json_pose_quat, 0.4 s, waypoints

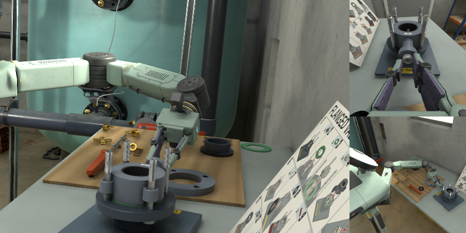R 730 -179 91, -16 -88 -45, -98 18 0, 20. Base. Camera 836 -1078 376, -9 97 -20, 99 11 8
{"arm": {"position": [0.730, -0.179, 0.091], "rotation": [0.404, 0.546, -0.654, 0.335], "gripper": 0.020}, "base": [0.000, 0.000, 0.000]}

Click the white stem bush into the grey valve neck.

{"arm": {"position": [0.730, -0.178, 0.091], "rotation": [0.401, 0.544, -0.655, 0.337], "gripper": 0.035}}
